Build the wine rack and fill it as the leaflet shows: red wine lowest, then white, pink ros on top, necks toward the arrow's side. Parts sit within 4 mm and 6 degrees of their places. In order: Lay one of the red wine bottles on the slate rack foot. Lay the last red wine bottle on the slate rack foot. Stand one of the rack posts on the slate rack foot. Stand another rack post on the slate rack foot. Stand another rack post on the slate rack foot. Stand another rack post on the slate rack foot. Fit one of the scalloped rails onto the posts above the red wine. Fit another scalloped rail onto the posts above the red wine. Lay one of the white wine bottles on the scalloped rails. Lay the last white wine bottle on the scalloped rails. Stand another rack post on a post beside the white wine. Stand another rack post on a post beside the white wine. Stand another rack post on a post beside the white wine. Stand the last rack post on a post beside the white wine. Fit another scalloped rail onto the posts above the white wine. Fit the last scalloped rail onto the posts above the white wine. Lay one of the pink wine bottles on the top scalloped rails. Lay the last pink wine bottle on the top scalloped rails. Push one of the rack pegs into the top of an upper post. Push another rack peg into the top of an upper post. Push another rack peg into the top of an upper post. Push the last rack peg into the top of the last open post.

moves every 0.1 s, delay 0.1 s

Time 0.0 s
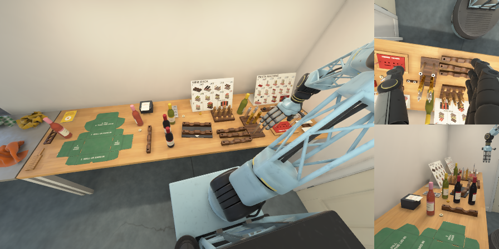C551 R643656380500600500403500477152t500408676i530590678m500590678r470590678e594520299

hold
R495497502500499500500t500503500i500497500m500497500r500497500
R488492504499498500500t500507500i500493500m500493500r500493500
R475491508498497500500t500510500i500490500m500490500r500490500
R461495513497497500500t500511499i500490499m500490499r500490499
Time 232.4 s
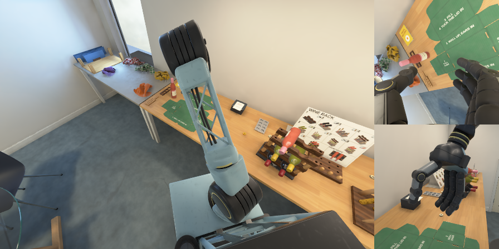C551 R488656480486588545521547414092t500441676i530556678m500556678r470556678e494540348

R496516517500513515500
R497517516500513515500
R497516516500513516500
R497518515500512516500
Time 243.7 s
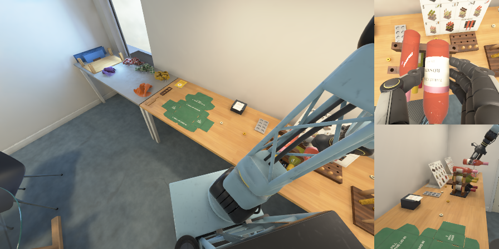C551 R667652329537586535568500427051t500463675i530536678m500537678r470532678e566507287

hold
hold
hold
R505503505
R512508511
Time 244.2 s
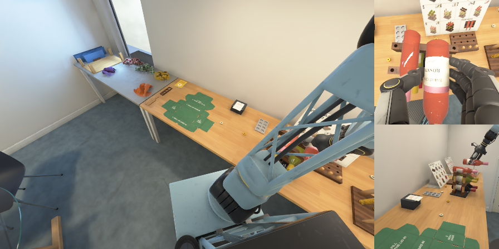C551 R667652329537586535568500427050t500463675i530536678m500537678r470532678e566507287

R520514518
R523517521
R521520519
R517523516
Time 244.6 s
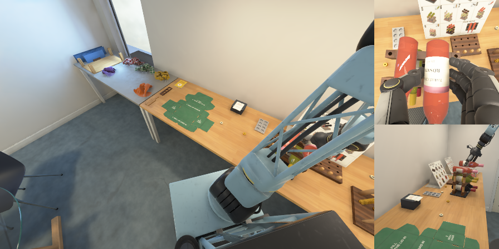C551 R675659337537586535568500427051t500463675i530536678m500537678r470532678e575511294

R510522509499500500500
R504520503
R500513501
R499509499
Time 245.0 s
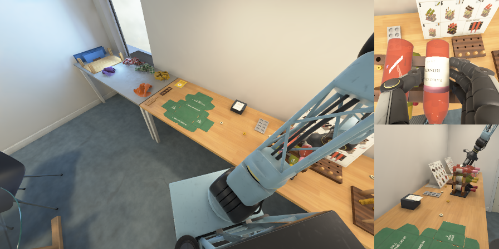C551 R679668340537587534568500427051t500463675i530536678m500537678r470532678e586516299

hold
hold
hold
hold
hold
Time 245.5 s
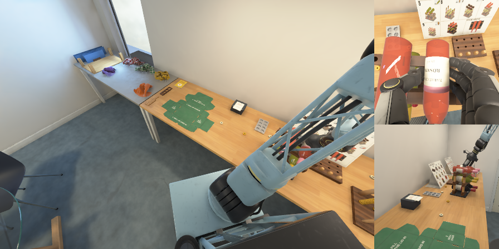C551 R679670340537586534568500427050t500463675i530536678m500537678r470532678e588517299

hold
R499498500
R499496499
R499498499
R499500499
R499501499
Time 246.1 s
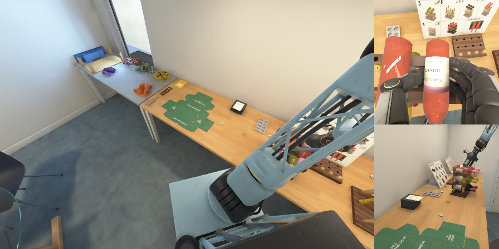C551 R679669340537587534568500427051t500463675i530536678m500537678r470532678e587516299

hold
hold
hold
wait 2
R499501500500500500500t500515497i500491499m500489498r500494499
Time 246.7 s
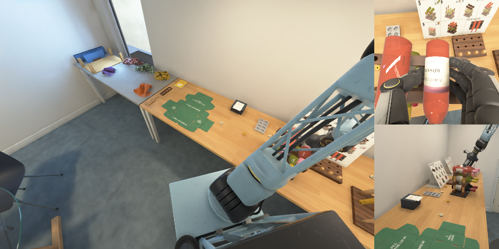C551 R679670340537586534568500427050t500463675i530536678m500537678r470532678e588517299

R499500500t500499500i500499500m500499500r500499500
Ri500501500m500501500r500501500
hold
Rt500500499i500501500m500501500r500501500
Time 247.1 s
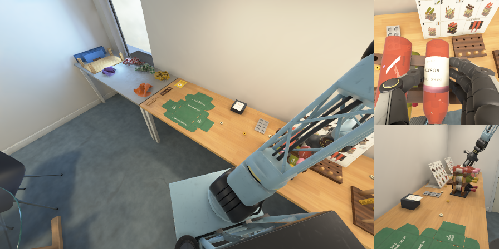C551 R679670340537586534568500427054t500460676i530537678m500538679r470533678e588516299

R500499500i500501500m500501500r500501500
R500491500t500496500i500505500m500505500r500505500
R500481500t500493500i500507499m500507499r500511499
R500468500t500492501i500505500m500505500r500512500
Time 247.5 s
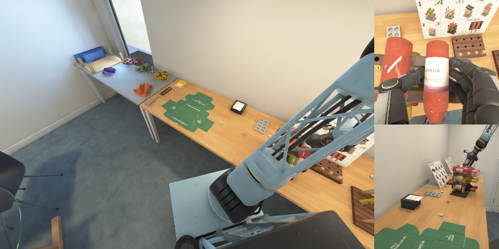C551 R679668340537586534568500427059t500459675i530540678m500541679r470537678e586516299

R498462502499500499500t500496501m500501500
R492463510498500498500r500502500
R484470519497500497500t500501500r500498500e467489495
R476483527497500497500e473492497
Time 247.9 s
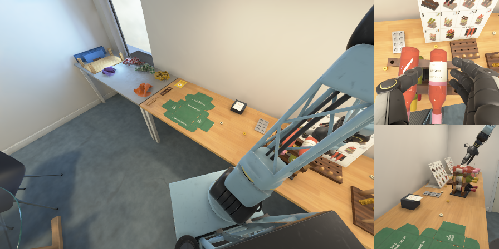C551 R677653343538586533568497427067t500453676i530544678m500544678r470546678e575511298

R473495530497500497500e479496503
R472507531497500497500e485499512
R474515528497500497500e491502518
R483523518497500498500e503505517
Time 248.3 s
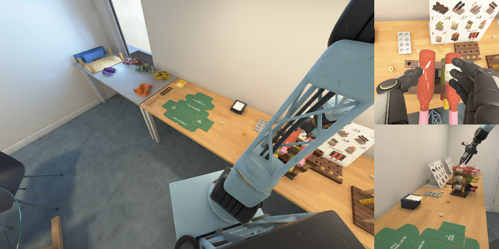C551 R666652354542586529568491427066t500454676i530544678m500544678r470544678e565509299

R492527508498500499500e516507511
R498528502499500499500
R499524501
R499520500
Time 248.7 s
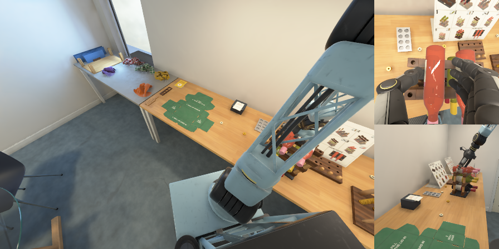C551 R663663358544586527568488427066t500454676i530544678m500543678r470544678e570512304

R499516500
R500513500
R500508500
hold
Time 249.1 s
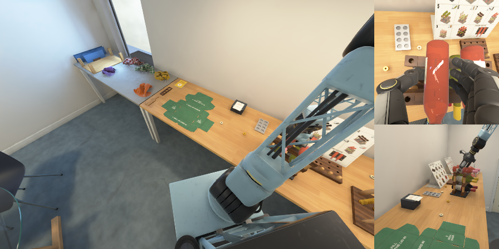C551 R663669358544586527568487427066t500454676i530544678m500543678r470542678e579514302

R500500500
hold
Rr500503500
hold
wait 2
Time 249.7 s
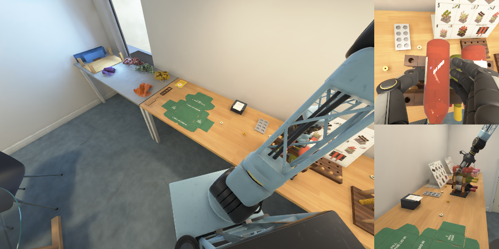C551 R663670358544586527568488427066t500454676i530544678m500543678r470542678e580514302

Rr500503501
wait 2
Rt500503500i500497500m500497500r500497500
Rt500507500i500493500m500493500r500493500
Rt500510500i500490500m500490500r500490500
Rt500512500i500488500m500488500r500488500
R500500500t500511500i500494500m500500499r500494500
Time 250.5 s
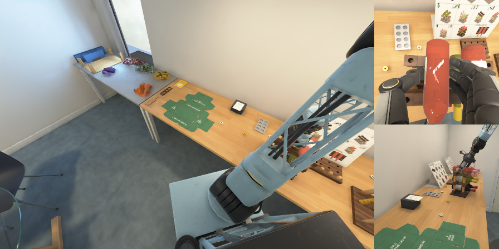C551 R663670358544586527568488427054t500460676i530537678m500538679r470536679e580514301

Rt500500499i500500499m500501499r500494499
Rt500511497i500494498m500493498r500495498
Rt500521493i500487496m500485497r500489496
Rt500532489i500482496m500480496r500485495
Rr500485496
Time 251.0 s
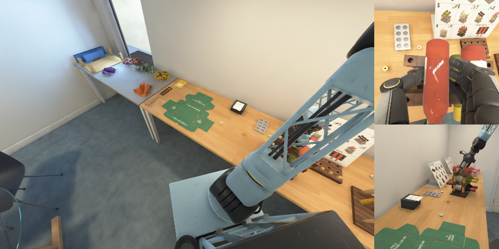C551 R663670358544586527568488428051t500462676i530536678m500537678r470531678e581514301

Rm500482496
Rt500530490
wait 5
R500499501
hold
hold
hold
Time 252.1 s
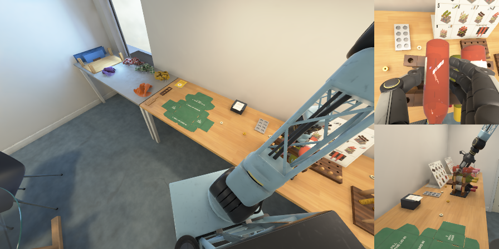C551 R663670358544585527568488427051t500463675i530536678m500537678r470531678e581514301

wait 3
R499496499
R498495498
R497497498
R498502498
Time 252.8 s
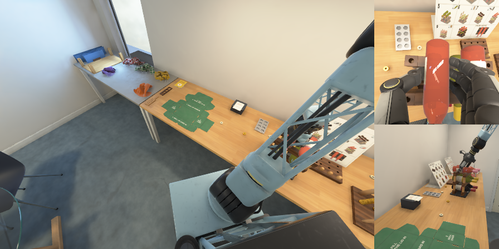C551 R663669358544585527568488427051t500463675i530536678m500537678r470531678e580514301

R499503498
hold
hold
hold
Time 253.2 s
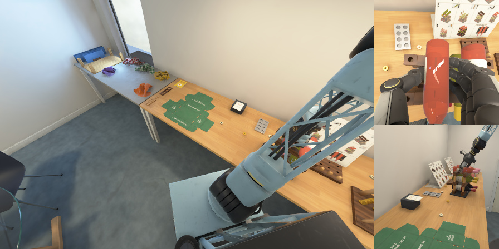C551 R662670358544585527568488427051t500463675i530536678m500537678r470531678e581514300

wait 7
R500499500t500517496i500490498m500490498r500492498
Rt500502500i500499500m500499500r500499500
Rt500499500i500501500m500501500r500501500
hold
Rt500500499i500501500m500501500r500501500
R499498500t500500499i500501500
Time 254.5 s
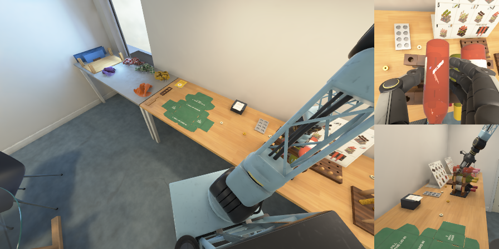C551 R662670358544585527568488427055t500460676i530538678m500539678r470533678e581514301

R499490500t500496500i500504500m500504500r500504500
R500481500t500492500i500508500m500508500r500512499
R500476500t500491501i500506500r500513499
R499477500t500495500m500503500e472493505
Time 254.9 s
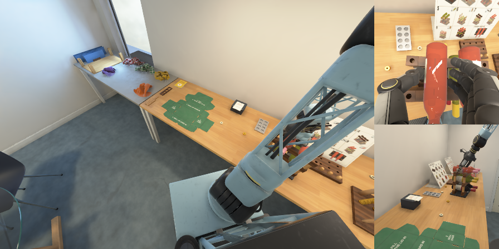C551 R662665358544585527568488428064t500456675i530543678m500544678r470540678e576513301

R500479500t500499500r500503500
R501480499r500499500
R500481499
R500484500
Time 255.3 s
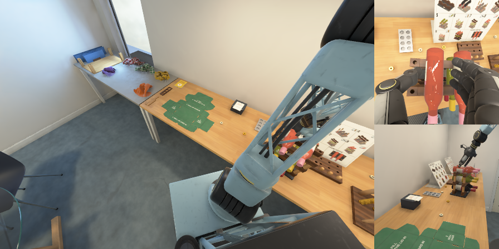C551 R662656358544586527568488427069t500453676i530544678m500545678r470546678e566510302

R500490500
hold
hold
hold
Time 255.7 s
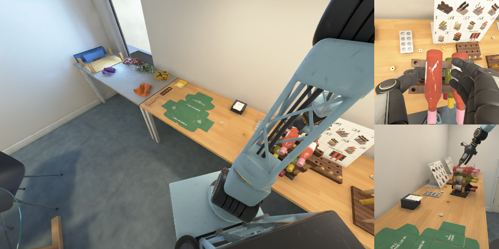C551 R662652357544586527568488427069t500453676i530544678m500545678r470545678e561509302

R500500500
hold
Rt500498501i500505501m500502500r500504501
Rt500487504i500519501m500513503r500520502
Rt500470504i500554495m500529503r500545499
Rt500459500i500563486m500539500r500566485
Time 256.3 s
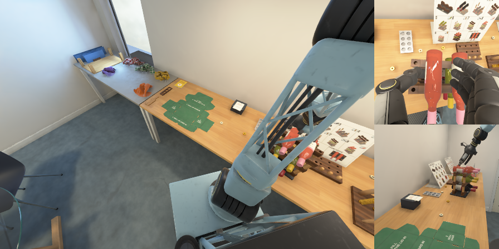C551 R662652357544586527568488427075t500450677i530550679m500548679r470551679e561509302

Rt500469498i500551484m500533497r500558479
Rt500479496i500528486r500529485
Ri500514491r500512491
Ri500511491r500505496
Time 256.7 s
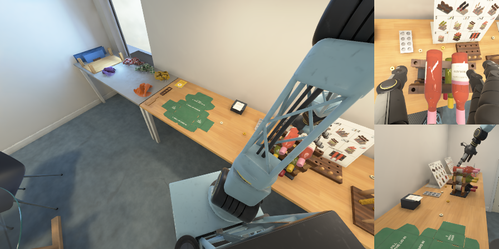C551 R662652357544586527568488427152t500413678i530614665m500588679r470618663e561509302

Rt500497499r500510491
R504497499t500502500i500505496m500497500r500506494
R511492498t500506500m500493500
R525491496498498501500t500510500m500490500
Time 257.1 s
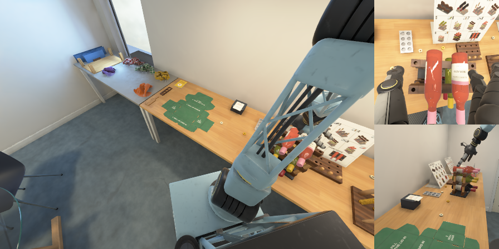C551 R663652357544586527568488427152t500408676i530624657m500590678r470621660e561509302

R541495494496496502500t500510499m500490499
R554499492494493502500t500509499m500490499
R559501491493490503500t500508499m500490499
R559499490492489503500t500507500m500490500
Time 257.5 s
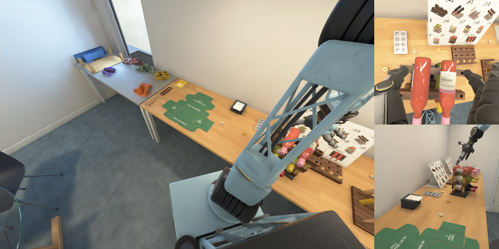C551 R677650355541588525572486432133t500420676i530625657m500576678r470619662e569512306

R559499490491488503500t500507500m500489500
R558500487491488503500t500507500m500489500
R556500481492488504500t500507500m500488500
R549500472492488504500t500508499m500488500
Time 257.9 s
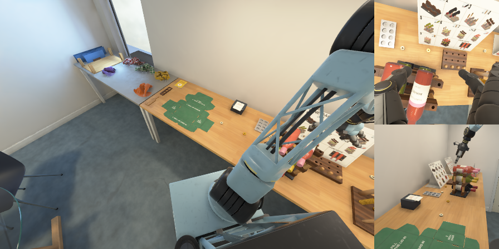C551 R701650351532593520583482447112t500428676i530625657m500564678r470619662e587521312

R538501461492487504500t500508499m500488500
R530509456493487504500t500509500m500488498
R528521457493487504500t500509500m500488493
R531533465493487504500t500509500m500488488
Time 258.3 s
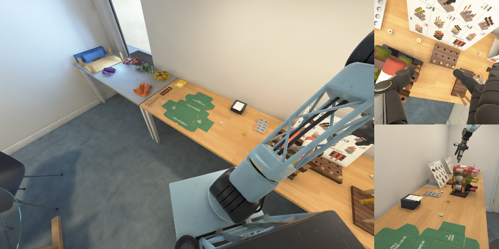C551 R718651336523596514592483466090t500436676i530625657m500550678r470619662e603529311

R533540473494487505500t500510500m500489485
R534541477494488505500t500509500m500490489
R535542479494487505500t500510497m500491494
R535544482494487505500t500511492m500497498
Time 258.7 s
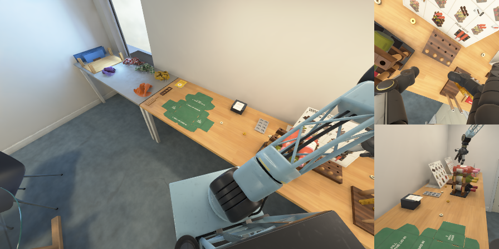C551 R731666324513599509598488485064t500447676i530625657m500534662r470619662e621542309

R535545483495487505500t500512486m500497499
R535544483496488505500t500511484m500497499
R534542484496489505500t500510489
R530542485497491504500t500508494m500498500e533554486
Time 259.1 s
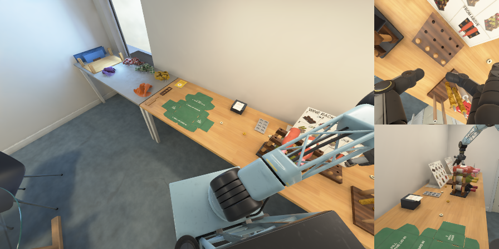C551 R746684316504600503600496504045t500461664i530625657m500529660r470619662e639564307

R522541489498494502500t500502502m500497499e525545487
R513535493t500501504i500497502m500489496r500503497
R505526498t500496501i500499500m500501500r500506495
R501516500t500500498i500501499m500503501
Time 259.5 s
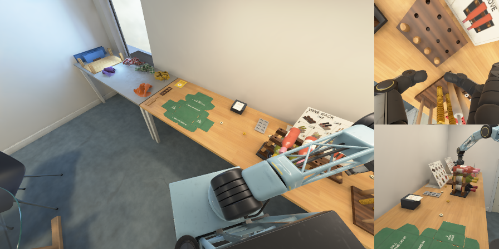C551 R755701311499600500599501514034t500467660i530624658m500525659r470619662e651584303

R500507499t500504497
Rr500503497
hold
hold
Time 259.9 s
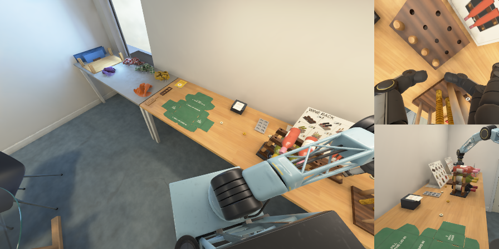C551 R756705311500600500599500514035t500469658i530625656m500527660r470624657e652587302

R499509500r500503497
R498519499500499500500
R498529499
R499531499
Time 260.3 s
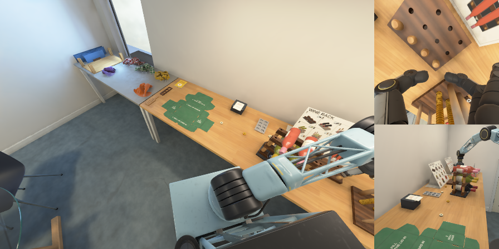C551 R755709311500600500599500514034t500470657i530625657m500527660r470622659e653588303

R499530500501500499500
R500526500
R500519500
R499513501
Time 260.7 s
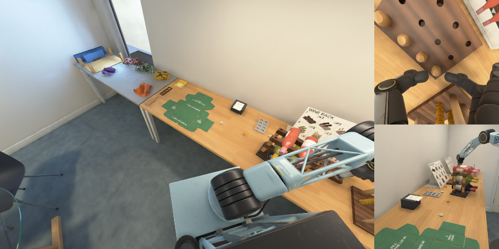C551 R755721311500600500599500514034t500470657i530625657m500527660r470622659e655595302

R500506501
hold
hold
hold
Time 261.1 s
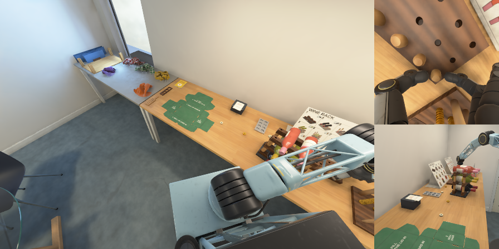C551 R755725311500600501599500514034t500470657i530625657m500527660r470622659e655598302

Rt500501500m500499500r500502498
Rt500505500m500495500
Rt500508500m500492500
Rt500500501m500499500
Rt500504498i500497503m500493497r500501499
Rt500510495i500494505m500484492r500499501
